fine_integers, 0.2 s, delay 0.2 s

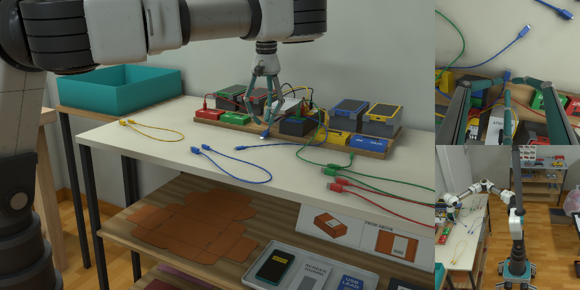R 693 -219 53, 6 0 -100, 30 95 2, 24, tips 0 -19 200, 16 9 199, -16 9 199. Base. Camera -305 -700 403, 78 51 -36, 55 -84 0
69287,-21871,5328,4722,30433,132,2417,0,-1855,19962,1573,937,19927,-1603,943,19917,0,0,0

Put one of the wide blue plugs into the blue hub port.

67779,-21823,4131,-1320,29397,-138,2461,0,-1876,19968,1599,961,19936,-1633,957,19926,-3,-5,1
